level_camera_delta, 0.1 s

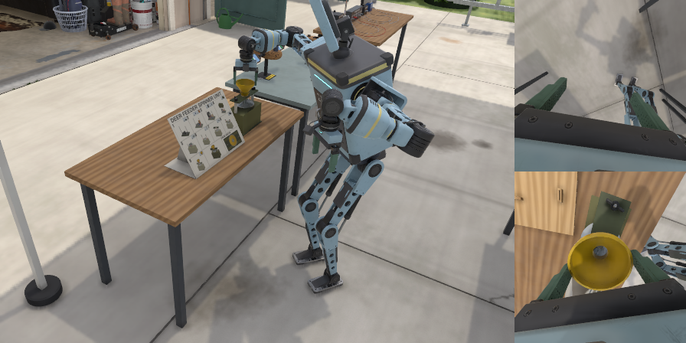R -19 873 2158, -1 100 0, 100 1 1, 99. L 263 753 1220, 0 100 0, -34 0 94, 110. Base. Camera 1134, 3 55 83, 100 -5 0

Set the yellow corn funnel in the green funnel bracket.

R500512500500500500495 L500500500
